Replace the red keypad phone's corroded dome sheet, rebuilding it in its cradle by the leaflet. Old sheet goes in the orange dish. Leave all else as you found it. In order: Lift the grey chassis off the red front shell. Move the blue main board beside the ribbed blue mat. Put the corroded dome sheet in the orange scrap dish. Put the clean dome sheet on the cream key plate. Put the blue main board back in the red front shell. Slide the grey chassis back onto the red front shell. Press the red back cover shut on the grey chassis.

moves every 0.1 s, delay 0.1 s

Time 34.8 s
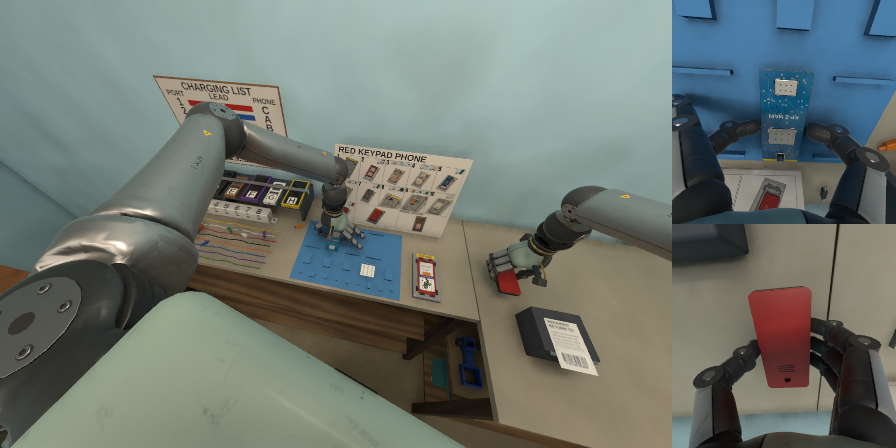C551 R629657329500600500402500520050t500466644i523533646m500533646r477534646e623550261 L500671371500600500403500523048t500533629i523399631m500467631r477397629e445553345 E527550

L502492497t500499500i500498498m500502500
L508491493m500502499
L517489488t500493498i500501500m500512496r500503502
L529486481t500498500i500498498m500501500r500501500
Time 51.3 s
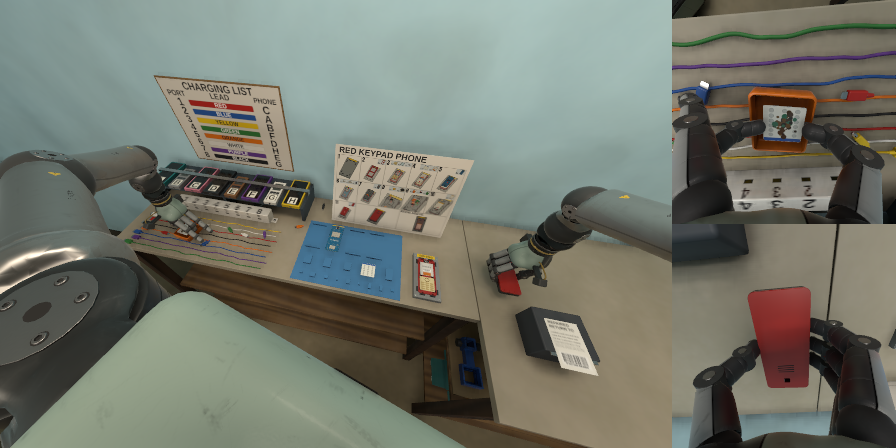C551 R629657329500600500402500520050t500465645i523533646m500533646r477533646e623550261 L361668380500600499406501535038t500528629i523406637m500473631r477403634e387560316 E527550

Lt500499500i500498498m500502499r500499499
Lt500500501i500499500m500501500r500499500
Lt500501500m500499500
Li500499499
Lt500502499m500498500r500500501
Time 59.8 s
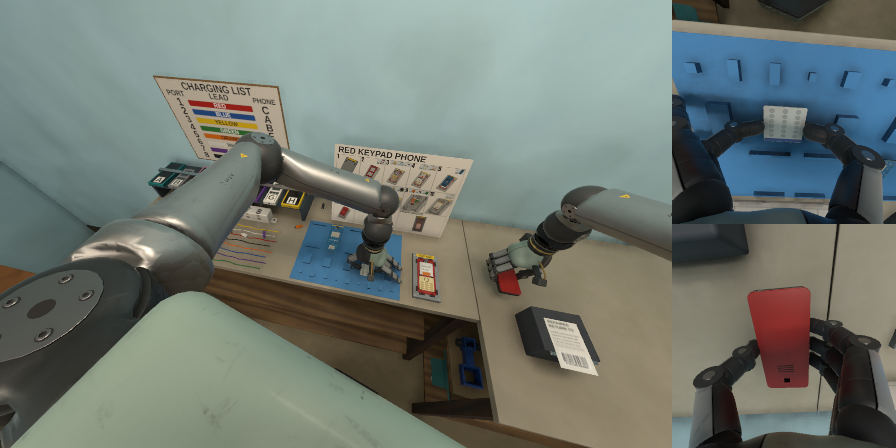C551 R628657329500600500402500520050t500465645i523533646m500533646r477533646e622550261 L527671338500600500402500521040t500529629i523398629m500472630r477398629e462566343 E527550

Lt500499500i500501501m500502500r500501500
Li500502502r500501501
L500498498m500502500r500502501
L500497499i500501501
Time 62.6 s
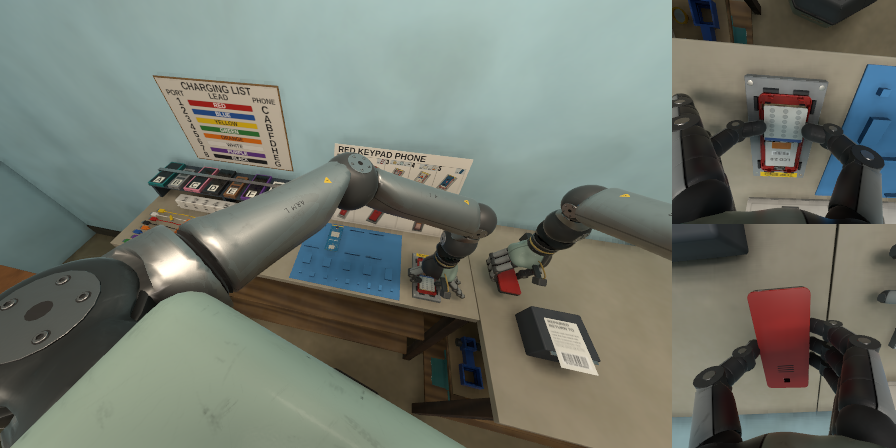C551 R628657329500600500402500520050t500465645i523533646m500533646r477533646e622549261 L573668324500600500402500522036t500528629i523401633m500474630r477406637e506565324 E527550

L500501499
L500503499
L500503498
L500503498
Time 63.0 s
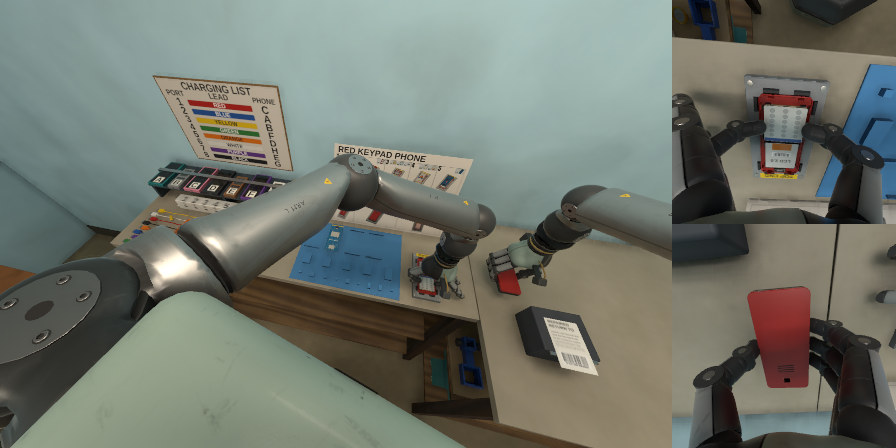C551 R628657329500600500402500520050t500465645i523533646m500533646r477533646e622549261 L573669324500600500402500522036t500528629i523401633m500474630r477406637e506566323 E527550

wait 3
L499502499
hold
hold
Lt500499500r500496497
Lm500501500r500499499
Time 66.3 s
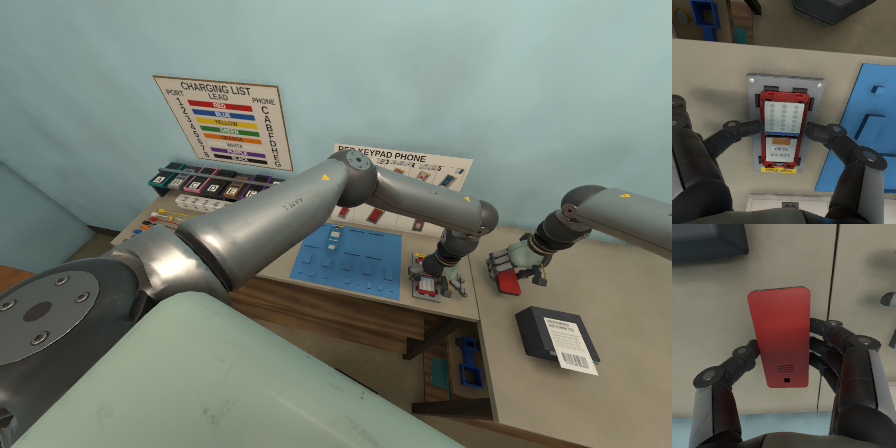C551 R628657329500600500402500520050t500465645i523533646m500533646r477533646e622549261 L571666325500600500402500522044t500532629i523398629m500470631r477399631e504564325 E527550

L462489521t500501500m500499500
L458492524
L457497525e463495520
L457499526e461494516
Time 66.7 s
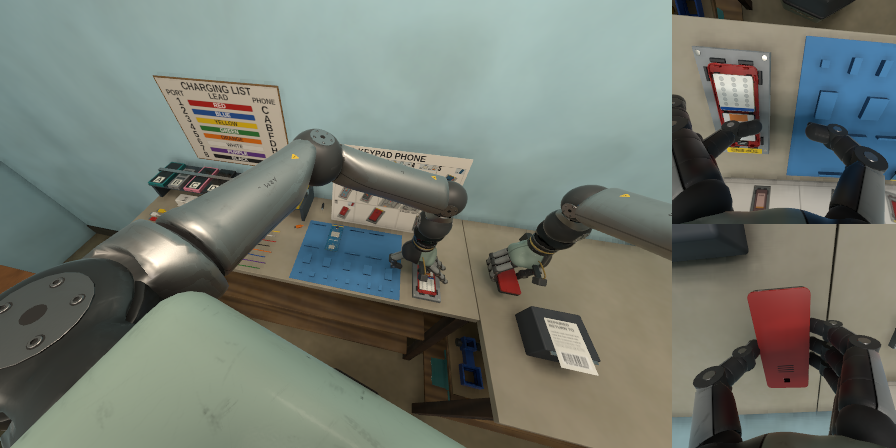C551 R628657329500600500402500520050t500465645i523533646m500533646r477533646e622550261 L554661336500600500402500521046t500532629i523398629m500469631r477399631e484559338 E527550

L457499526e463495514
L456500526
L455501525
L457499525
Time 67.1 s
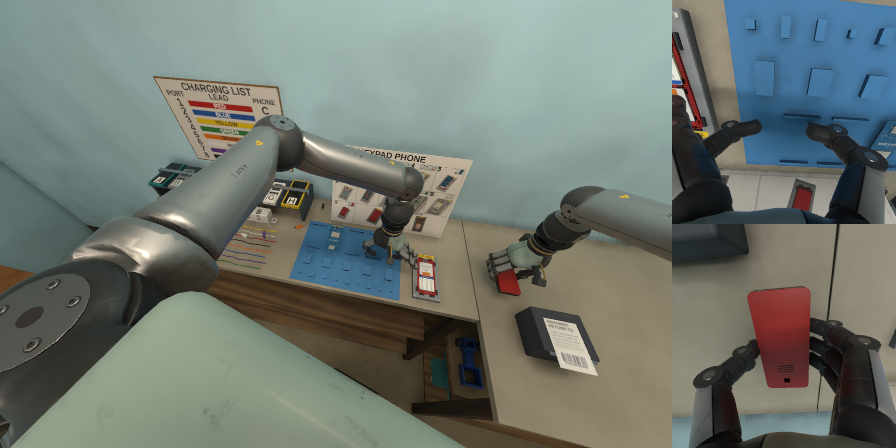C551 R628657329500600500402500520050t500465645i523533646m500533646r477533646e622550261 L535662348500600500402500522046t500533629i523398629m500469631r477399631e466557343 E527550

L455499526
L456500526500501500500e467496504
L457501526
L458506525
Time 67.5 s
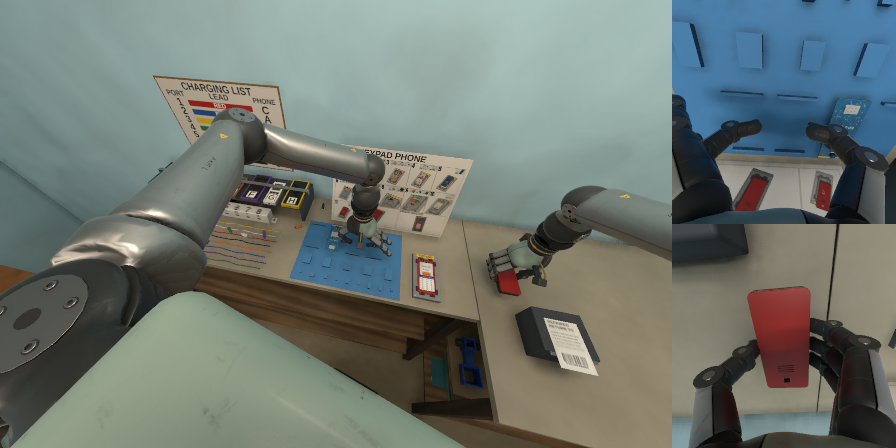C551 R629657329500600500402500520050t500465645i523533646m500533646r477533646e622550261 L519662358501600500403501522046t500533629i523398629m500469631r477399631e454555345 E527550

L462511522
L470511517500500501500
L480508511
L490504504
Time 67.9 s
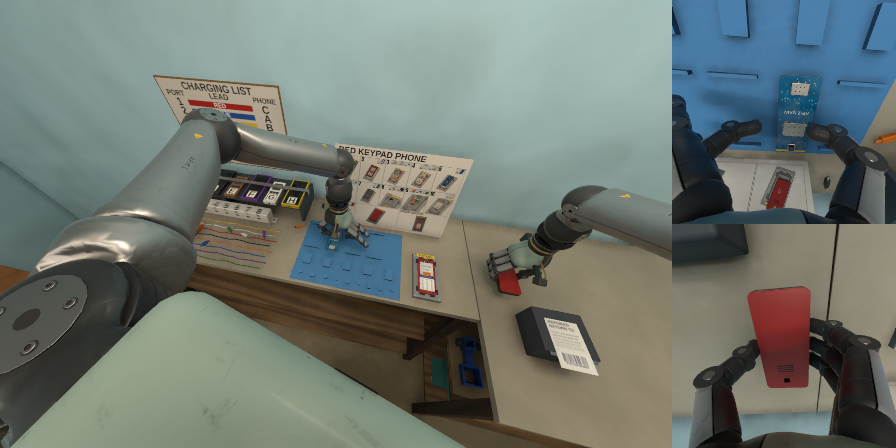C551 R629657329500600500402500520050t500465645i523533646m500533646r477533646e623550261 L502666369500600500403500523046t500533629i523398629m500469631r477399631e441556344 E527550

L497501500
hold
hold
L501504499
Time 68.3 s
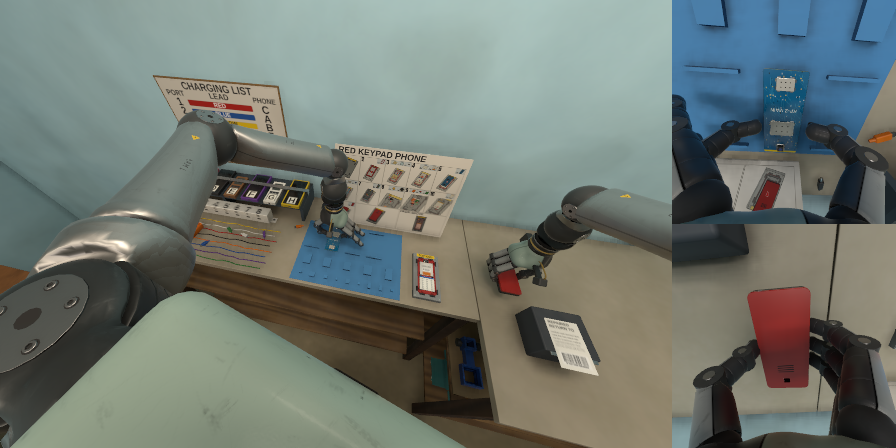C551 R629657329500600500402500520050t500465645i523533646m500533646r477533646e623550261 L500667370500600500403500523046t500533629i523398629m500469631r477399631e440557344 E527550

L502509500
L502511500
L501509499
Rt500533489m500482496r500482496 L500505498
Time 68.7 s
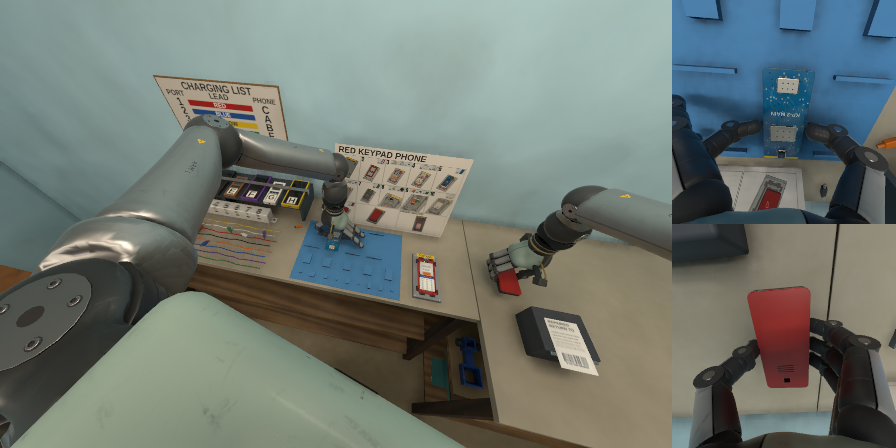C551 R629657329500600500402500520050t500465645i523533646m500533646r477533646e623550261 L500671371500600499403500523046t500533629i523398629m500469631r477399631e442559344 E527550

hold
hold
Lm500502500r500498498
Lt500497500m500505500
hold
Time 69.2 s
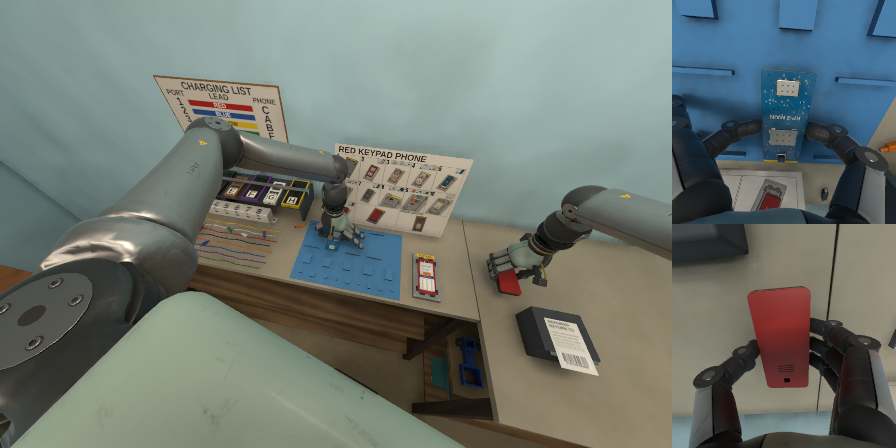C551 R629657329500600500402500520050t500465645i523533646m500533646r477533646e623550261 L500672371500600500403500523046t500533629i523398629m500469631r477400631e442560344 E527550

Lt500496500m500503500
Lt500497499i500501501m500503499r500498498
Lt500495499i500504504m500505498r500501500
Lt500496499i500506505r500503502
L500499498t500496499i500506505m500505498r500503503
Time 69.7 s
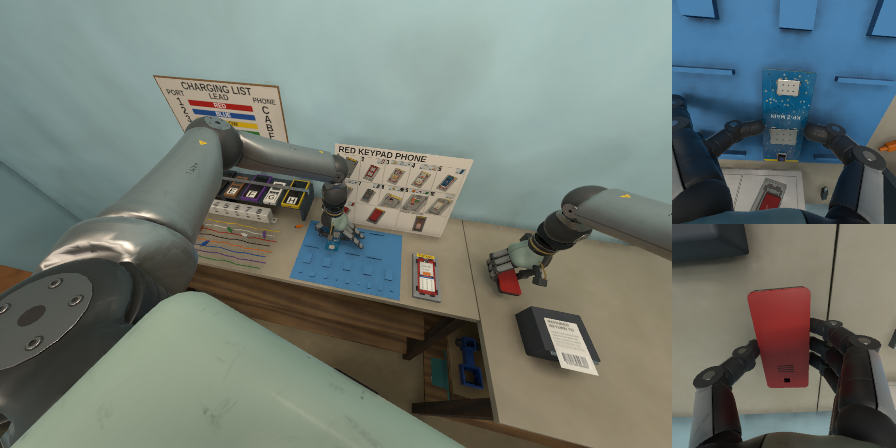C551 R629657329500600500402500520050t500465645i523533646m500533646r477533646e623550261 L500671371500600500403500523039t500530629i523399631m500473630r477403634e442559344 E527550

L500498498i500506505r500502501
L500496499t500496499i500506505m500505499
L501494499r500502501
L501492498i500501501r500505504e504496500
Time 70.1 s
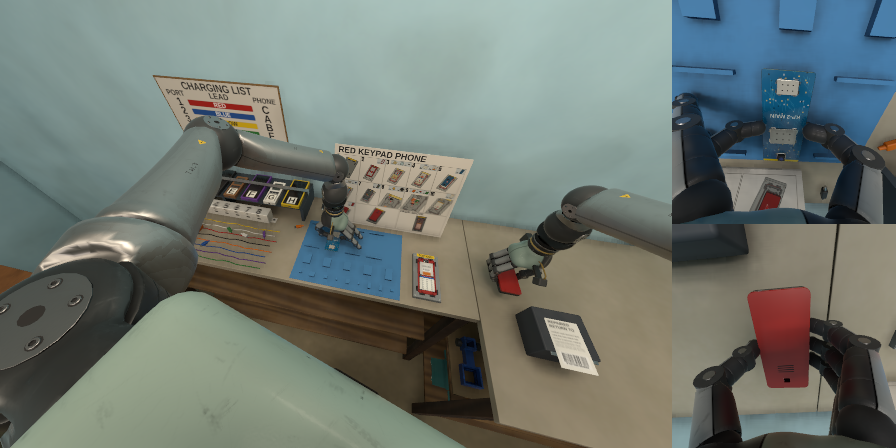C551 R629657329500600500402500520050t500465645i523533646m500533646r477533646e623550261 L500671371500600500403500523039t500529629i523406636m500473630r477407637e442559344 E527550

L500491498r500507504e503496500
L500493498r500504502e503499500
L500497498e504501500
Lr500502501e505501500
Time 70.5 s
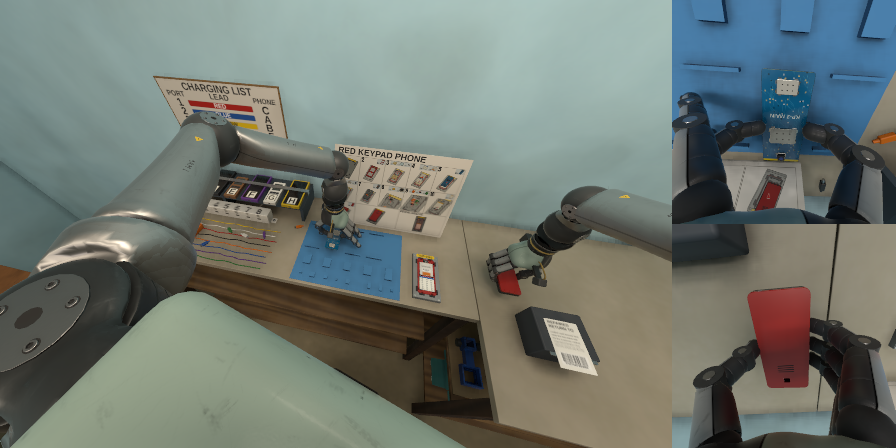C551 R629657329500600500402500520050t500465645i523533646m500533646r477533646e623550261 L500668371500600500403500523038t500529629i523407637m500473630r477413640e441557344 E527550

hold
L501499498
L506497495
L513493492
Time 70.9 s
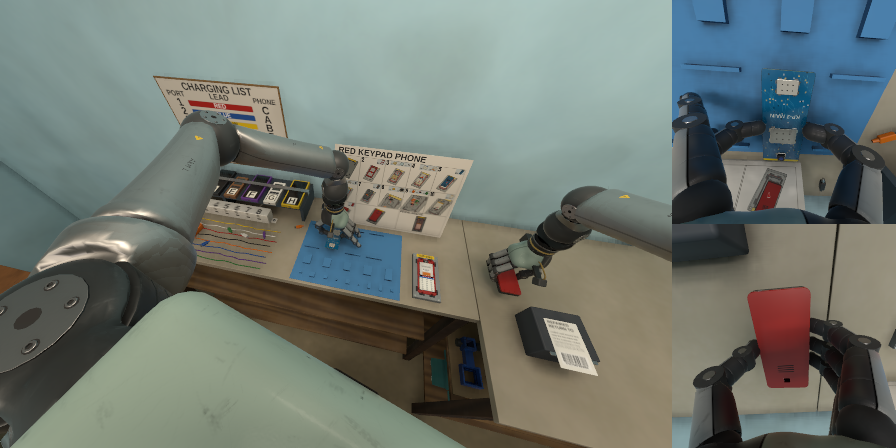C551 R629657329500600500402500520050t500465645i523533646m500533646r477533646e623550261 L500668371500600500403500523038t500529629i523407637m500473630r477414641e442557344 E527550

L521490488
L528488484
L535490479
L542494476
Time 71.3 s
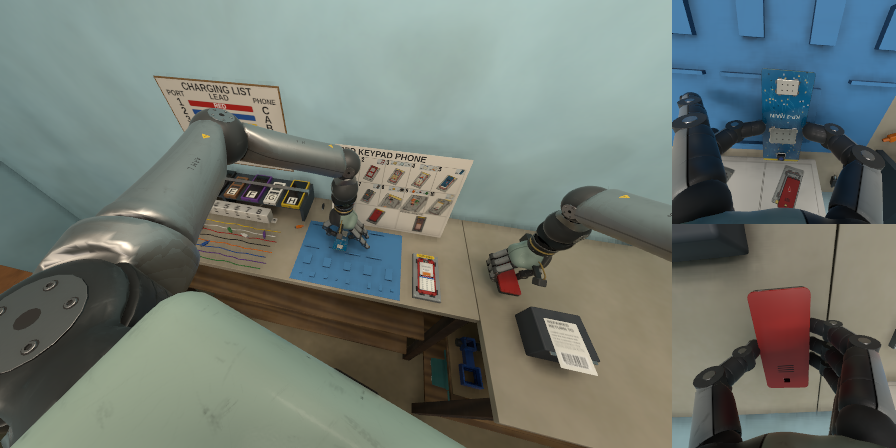C551 R629657329500600500402500520050t500465645i523533646m500533646r477533646e623550261 L509664366500600500403500523038t500529629i523407637m500473630r477415641e447556345 E527550

L547497473e542504497
L547498474500499500500e544503495
L547499474
L547500473
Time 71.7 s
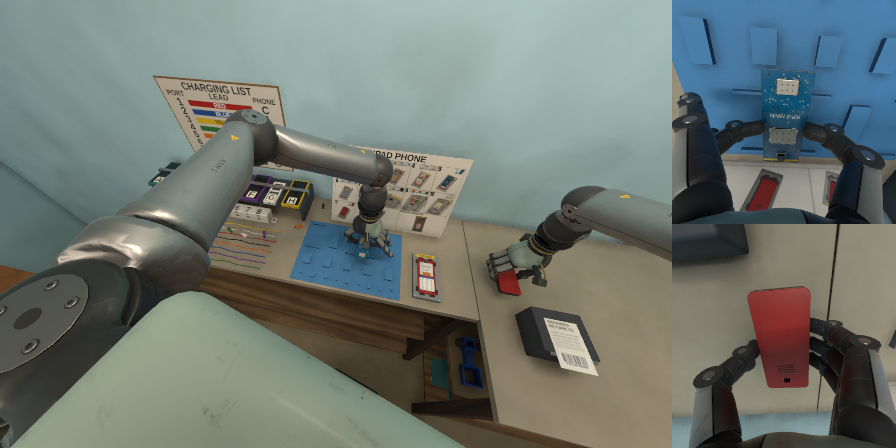C551 R629657329500600500402500520050t500465645i523533646m500533646r477533646e622550261 L528662356500600500402500522038t500529629i523407637m500473630r477415641e463556344 E527550

L547499473
L547499473
L547500473
L546500474e546504477
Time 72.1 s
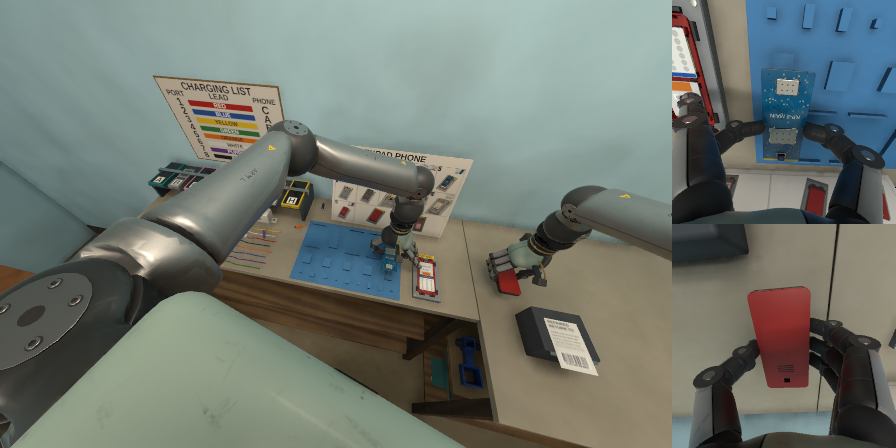C551 R628657329500600500402500520050t500465645i523533646m500533646r477533646e622550261 L551662343500600499402500522038t500529629i523407637m500473630r477415641e487560337 E527550

L543501475
L538503478
L531506481
L523508487
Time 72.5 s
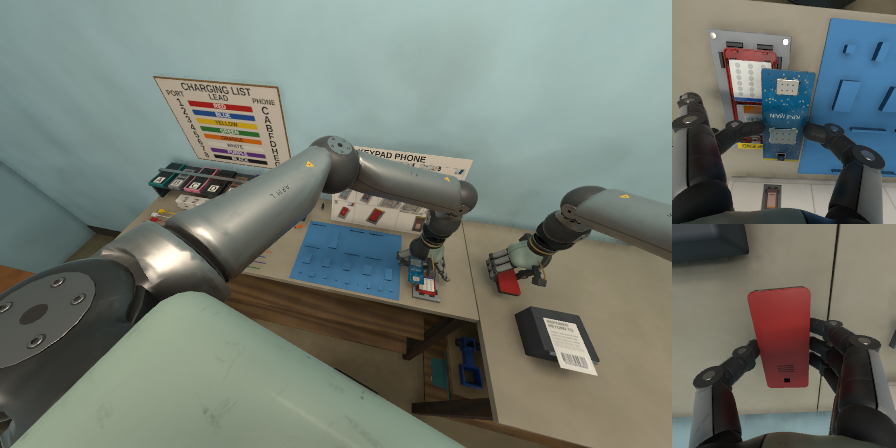C551 R628657329500600500402500520050t500465645i523533646m500533646r477533646e622550261 L567663335500600499402500522038t500529629i523407637m500473630r477415641e500562329 E527550

L514510492
L506510495
L501506497
hold
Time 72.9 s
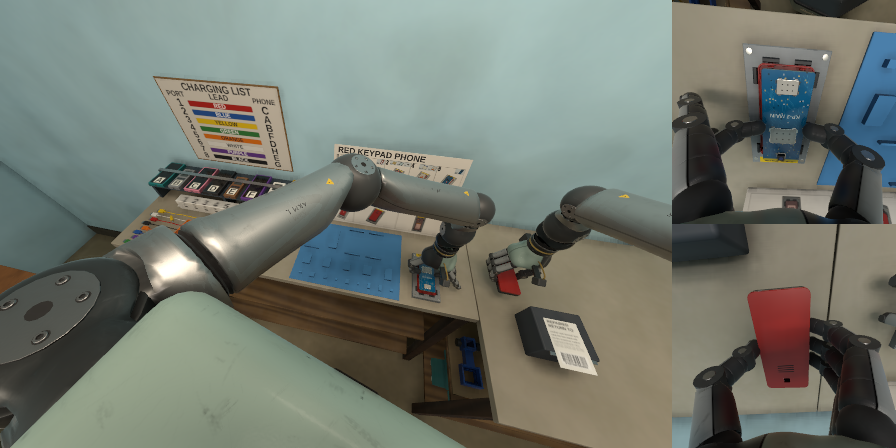C551 R628657329500600500402500520050t500465645i523533646m500533646r477533646e622550261 L574668331500600499402500522038t500529629i523407637m500473630r477415641e507565322 E527550

hold
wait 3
L499500499
hold
hold
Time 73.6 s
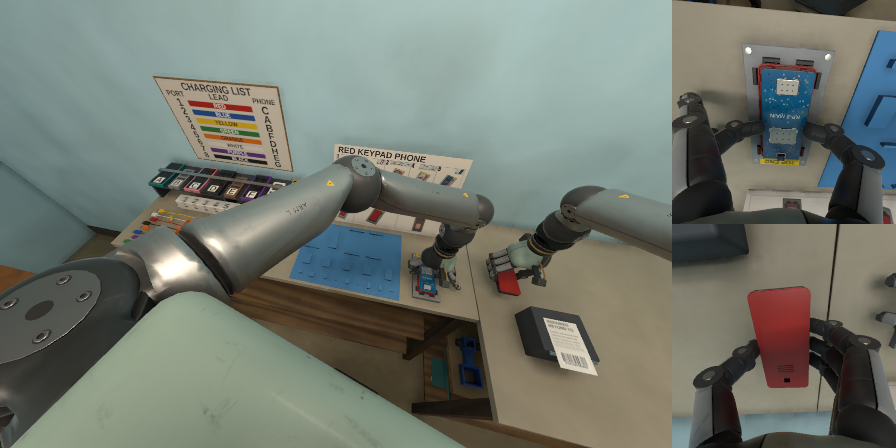C551 R628657329500600500402500520050t500465645i523533646m500533646r477533646e622550261 L574668331500600499402500522038t500529629i523407637m500473630r477415641e507565322 E527550

L499500498
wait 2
L500502499
L500504499500499500500
L500504498
L499502498
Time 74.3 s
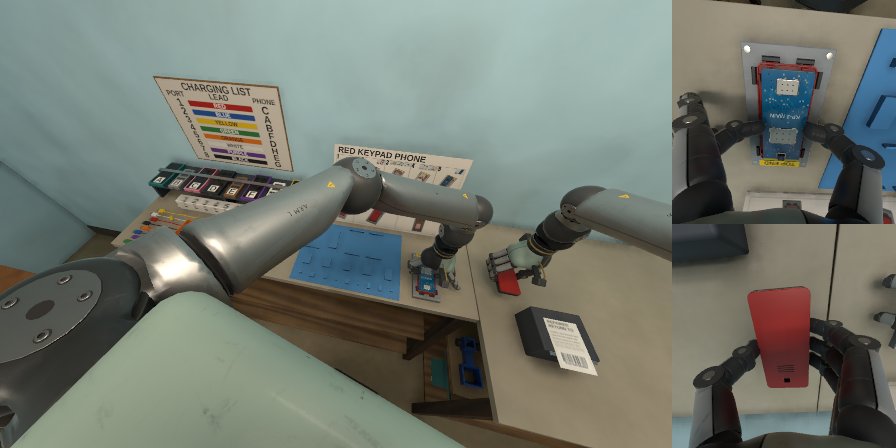C551 R628657329500600500402500520050t500465645i523533646m500533646r477533646e622550261 L574669331500600499402500521038t500529629i523407637m500473630r477415641e507566322 E527550

L499501498
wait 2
Lt500497499i500499499m500504499r500499499
Lt500500499i500496497m500501499r500492495
Lt500503500i500495496m500497500r500487491
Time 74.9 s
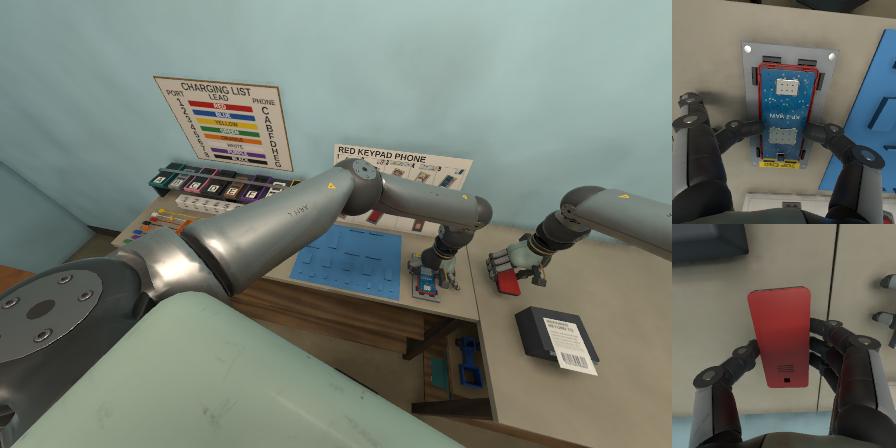C551 R628657329500600500402500520050t500465645i523533646m500533646r477533646e622550261 L574670331500600499402500521039t500529629i523407638m500473630r477413640e508567322 E527550

Lt500504500m500496500r500487491
Lt500504501i500492493r500490493
Lt500504501i500492493m500497501r500494495
Lt500502500
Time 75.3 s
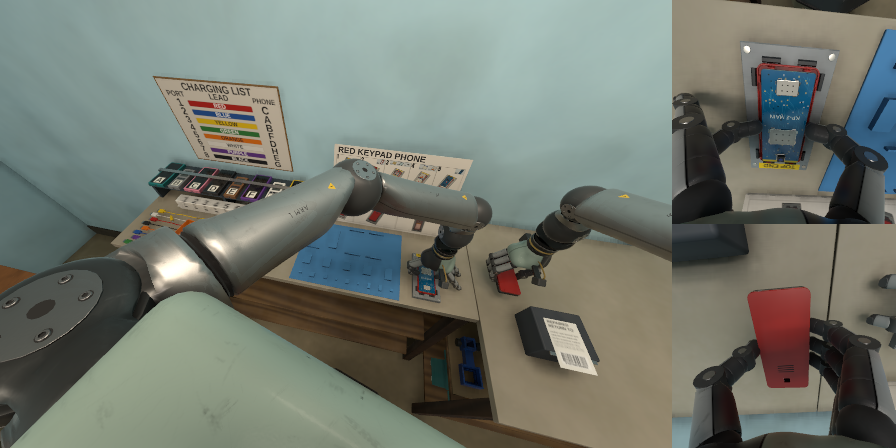C551 R628657329500600500402500520050t500465645i523533646m500533646r477533646e622550261 L574670331500600499402500521045t500532629i523403634m500470630r477399631e507567322 E527550

Li500496496
L499498498i500497497
L499495498i500496497
L499492499
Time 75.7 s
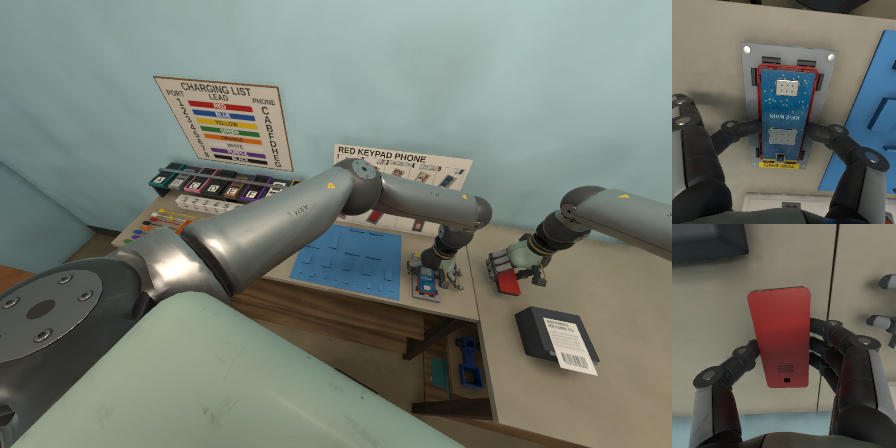C551 R628657329500600500402500520050t500465645i523533646m500533646r477533646e622550261 L574669331500600499402500521047t500533629i523400632m500469631r477398629e507567322 E527550

L500492498i500498498
L500494498m500501500
hold
hold
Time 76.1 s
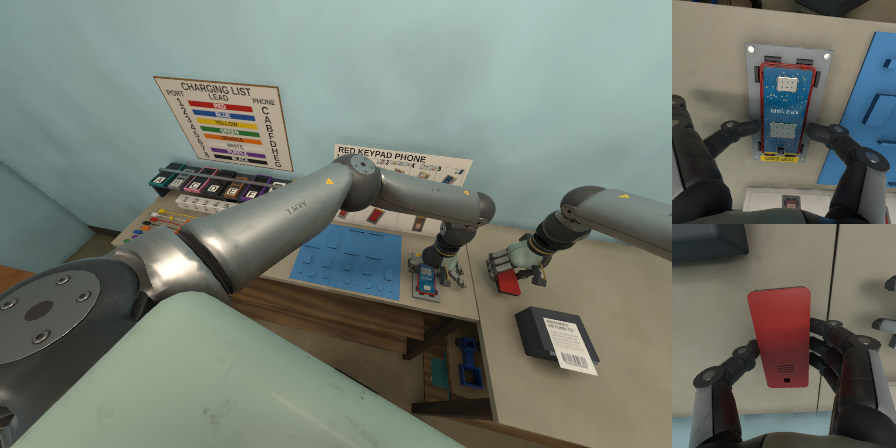C551 R628657329500600500402500520050t500465645i523533646m500533646r477533646e622550261 L574667331500600499402500521047t500533629i523397629m500469631r477398629e507565323 E527550

L499499498
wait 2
L494492500
R498500498 L486485501t500502502m500498502
R490502499 L475481501t500505507m500494506e476485520
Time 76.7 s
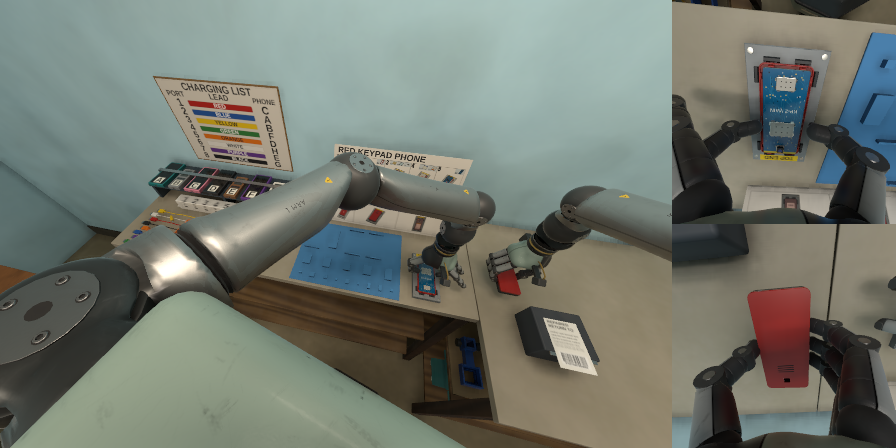C551 R628657329500600500402500520050t500465645i523533646m500533646r477533646e622550261 L573665332500600499402500521047t500533629i523397629m500469631r477398629e505564324 E527550

R479503499 L465481501t500508511m500491510e470479524
R465503500 L458482501t500510513m500492512e463480524
R455501501 L454484499t500511510m500490510e460485523
R450500502 L453485499t500511505m500490505
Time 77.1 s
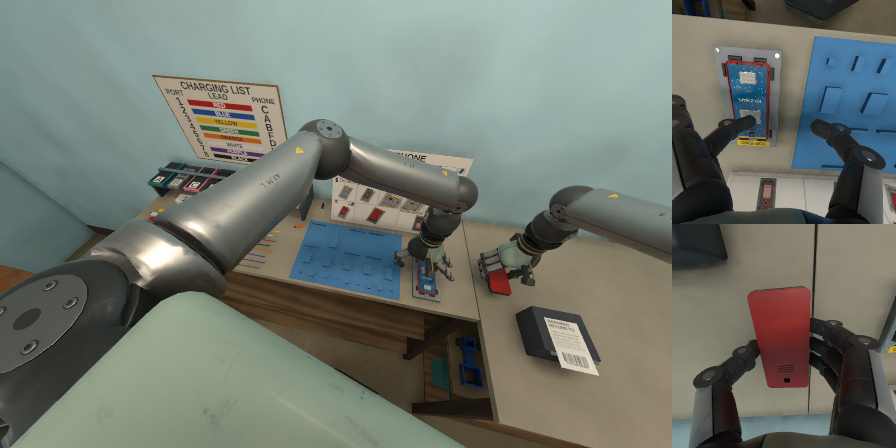C551 R620658330501600500402501520050t500465645i523533646m500533646r477533646e621550262 L559657333500600500402500521064t500541639i523397629m500459641r477398629e491555334 E527550

R449500502 L453486500t500511502m500489502
R450500501 L454487500t500511500m500489500e461480512
R450500502 L455486500t500511500m500489500e461477509
R450500502 L454485499t500511500m500489500e458485507
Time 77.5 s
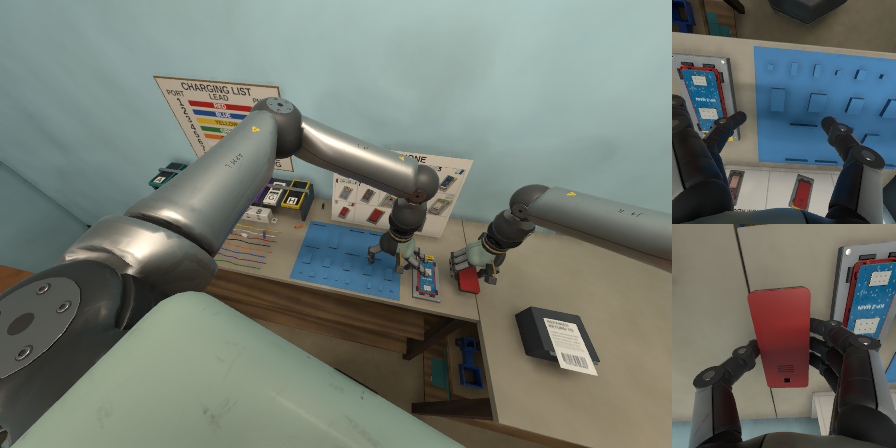C551 R598659331501600500402501520050t500465645i523533646m500533646r477533646e617551266 L539651333501600500402501521092t500556645i523397629m500446647r477398629e473548342 E527550

R451502501 L453485499t500512500m500489500e456491505
R457504501 L455485500t500512500m500489500
R468508500 L458487500t500510500m500491500
R482511499 L468490499
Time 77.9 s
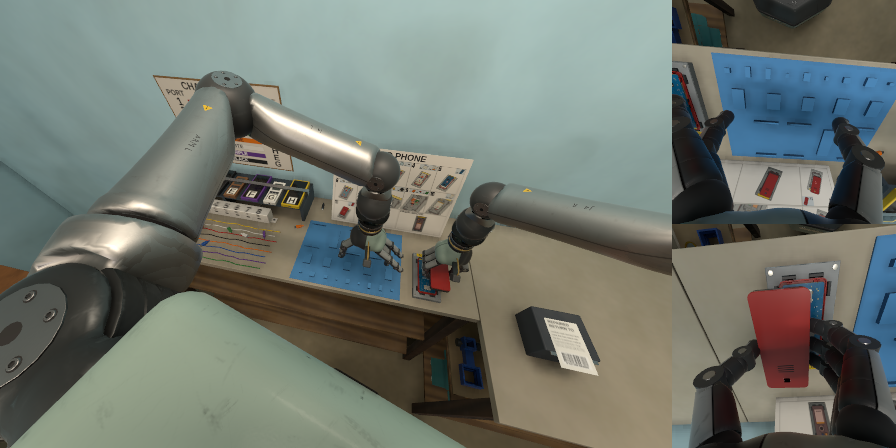C551 R578659332501600500402501520050t500465645i523533646m500533646r477533646e610552273 L519644334501600500402501521120t500570645i523397629m500432647r477398629e453541344 E527550

R494511499 L479493498m500498500
R501507499 L491497499
R502502499 L498499499
R501500498
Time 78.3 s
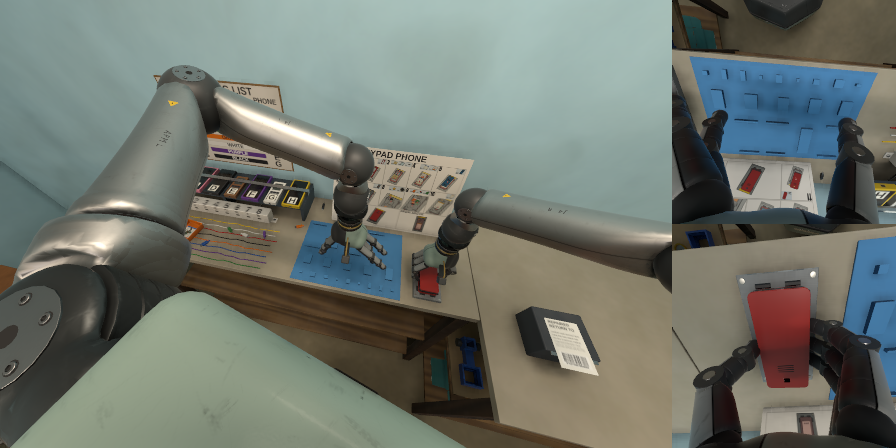C551 R573663333501600500402501520050t500465645i523533646m500533646r477533646e607556275 L509641334500600500402500521126t500576645i523397629m500426647r477398629e443540344 E527550

hold
hold
hold
hold
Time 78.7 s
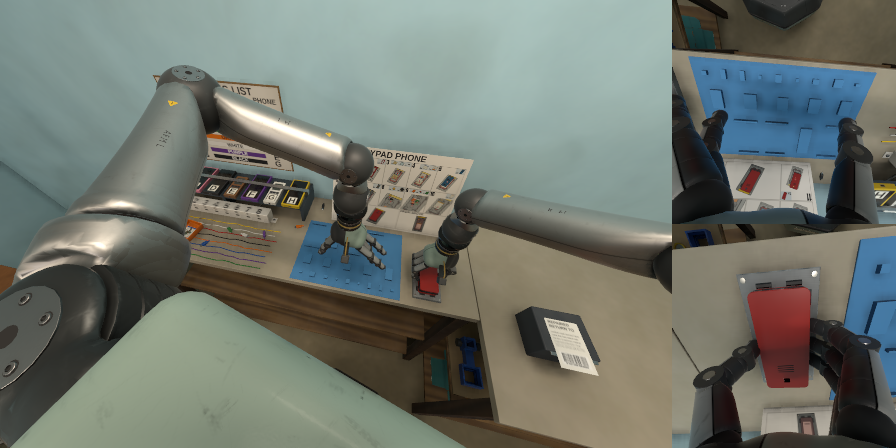C551 R573663332501600500402501520050t500465645i523533646m500533646r477533646e608556275 L509641334500600499402500521126t500576645i523397629m500426647r477398629e443540344 E527550

L502499498
hold
hold
hold
R500501498500501500500
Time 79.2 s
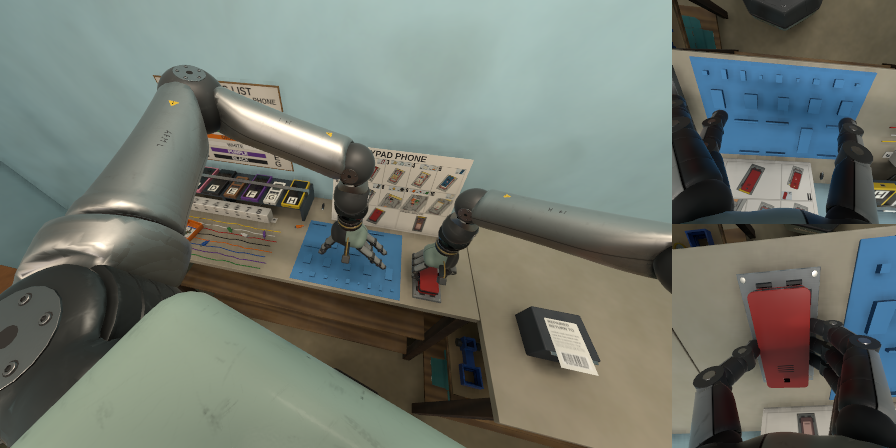C551 R573663333501600500402501520050t500465645i523533646m500533646r477533646e607556275 L509641334500600499402500521126t500576645i523397629m500426647r477398629e443540344 E527550

R500503498
R501504499
R501503499
hold
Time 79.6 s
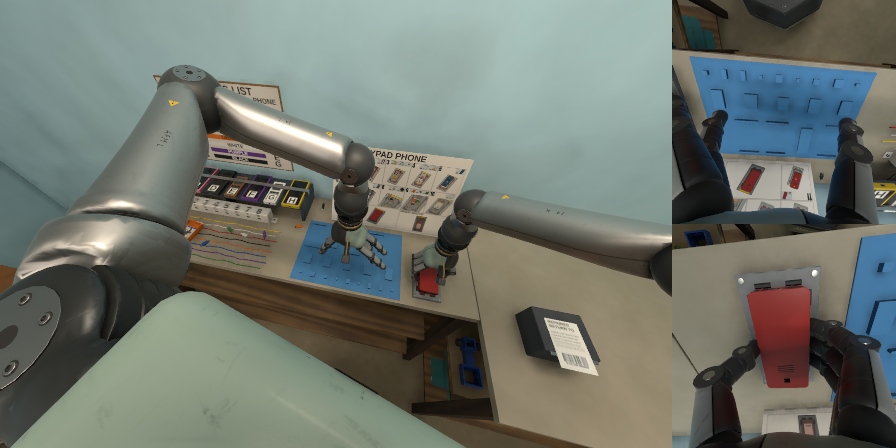C551 R573664333501600500402501521050t500465645i523533646m500533646r477533646e607556275 L509641334500600499402500521126t500576645i523397629m500426647r477398629e443540344 E527550

hold
Rt500525493i500487498m500487498r500487498 L501500499
Rt500509498i500496499m500495499r500495499
Rt500499500i500501500m500501500r500501500
hold
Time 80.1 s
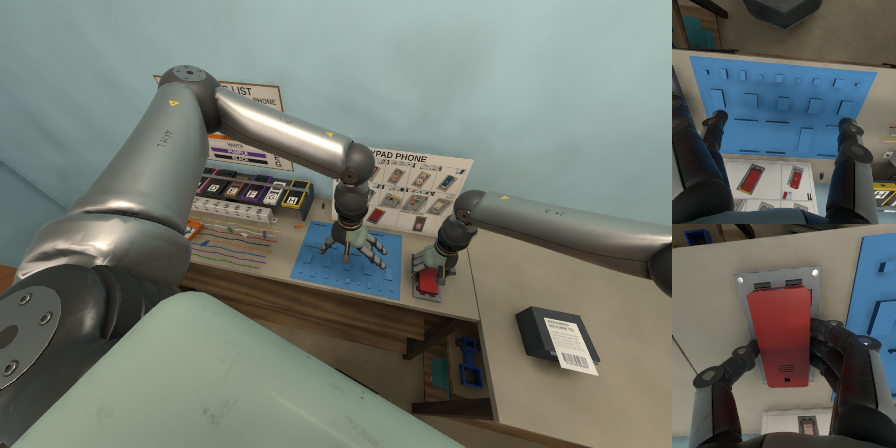C551 R573665333501600500402501521051t500465645i523534646m500534646r477534646e607557275 L509641334500600499402500521126t500576645i523397629m500426647r477398629e443540344 E527550

Rt500499500
Ri500501500m500501500r500501500
Rt500497500i500503500m500502500r500502500
Rt500497500i500503500m500503500r500503500
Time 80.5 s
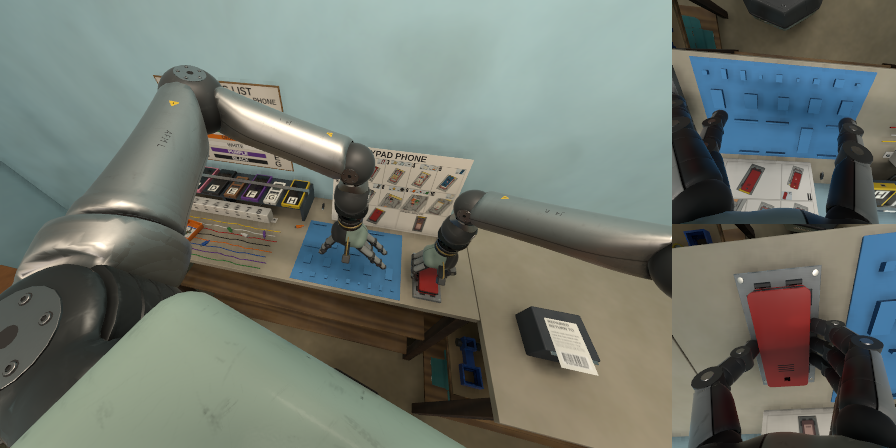C551 R573665333501600500402501521055t500463645i523535646m500535646r477536646e607557275 L509641334500600499402500521126t500576645i523397629m500426647r477398629e443540344 E527550

R500500498
Ri500501500m500501500r500501500
R500499498
R500493498
R500488498
